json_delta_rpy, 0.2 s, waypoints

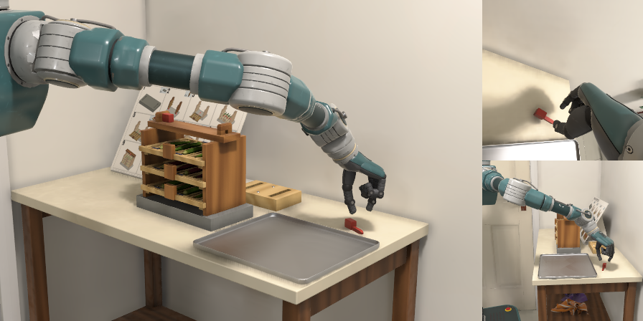R 554 -554 840, 0 -1 -100, 79 -62 0, 15, tips 15 26 124, 15 68 126, 7 44 74, -10 40 66, -22 39 59. Base. Camera -943 -1022 1342, 86 44 -25, 46 -89 0

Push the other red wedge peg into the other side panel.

{"arm": {"position": {"x": -0.5, "y": 2.0, "z": 0.9}, "thumb": {"thumb_x": -0.1, "thumb_y": 0.1, "thumb_z": 0.0}, "index": {"index_x": -0.2, "index_y": -0.6, "index_z": 0.0}, "middle": {"middle_x": -0.1, "middle_y": 0.1, "middle_z": -0.6}, "ring": {"ring_x": 0.0, "ring_y": -0.6, "ring_z": -0.7}, "little": {"little_x": 0.2, "little_y": -0.6, "little_z": 0.5}}}
